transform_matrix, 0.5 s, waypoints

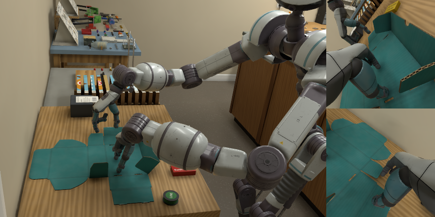R 813 -199 847, -14 9 -99, 98 17 -12, 44, tips 21 15 154, 24 105 155, 8 54 92. L 788 54 823, 27 1 -96, -3 100 0, 42, tips 21 -15 154, 21 -102 155, 8 -54 93. Base. Camera 950 1169 1610, -25 -87 -43, -97 24 9
right matrix: -0.162 0.977 -0.138 0.813 0.981 0.175 0.086 -0.199 0.108 -0.122 -0.987 0.847; gripper: 0.044; thumb: 0.021 0.015 0.154; index: 0.024 0.105 0.155; middle: 0.008 0.054 0.092
left matrix: -0.961 -0.027 0.274 0.788 -0.026 1.000 0.007 0.054 -0.274 0.000 -0.962 0.823; gripper: 0.042; thumb: 0.021 -0.015 0.154; index: 0.021 -0.102 0.155; middle: 0.008 -0.054 0.093
base: 0.000 0.000 0.000

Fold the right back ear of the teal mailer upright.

right matrix: -0.164 0.976 -0.142 0.815 0.978 0.180 0.107 -0.177 0.130 -0.121 -0.984 0.859; gripper: 0.043; index: 0.021 0.101 0.155
left matrix: -0.965 -0.019 0.261 0.788 -0.019 1.000 0.004 0.054 -0.261 -0.001 -0.965 0.802; gripper: 0.028; thumb: 0.025 -0.024 0.153; index: 0.023 -0.102 0.155; middle: 0.009 -0.054 0.092
